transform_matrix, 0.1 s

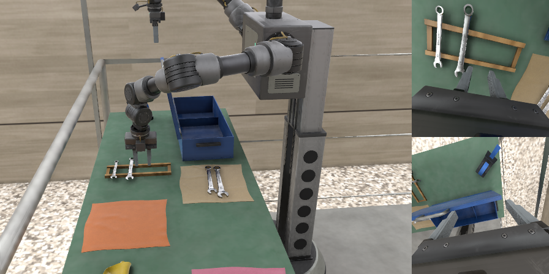R 499 -353 419, 0 0 -100, 0 -100 0, 110. L 569 199 66, 0 -15 -99, -100 3 0, 35. Base. Camera 497 1580 786, -11 -90 -41, -99 12 0
right matrix: 1.000 0.000 0.000 0.499 0.000 -1.000 -0.001 -0.353 0.000 0.001 -1.000 0.419; gripper: 0.110
left matrix: -0.027 -1.000 -0.003 0.569 -0.989 0.028 -0.146 0.199 0.146 -0.001 -0.989 0.066; gripper: 0.035
base: 0.000 0.000 0.000

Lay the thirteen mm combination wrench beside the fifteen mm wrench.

right matrix: 1.000 0.000 0.000 0.498 0.000 -1.000 0.000 -0.353 0.000 0.000 -1.000 0.418
left matrix: -0.027 -1.000 0.001 0.604 -0.990 0.027 -0.140 0.174 0.139 -0.005 -0.990 0.060; gripper: 0.034
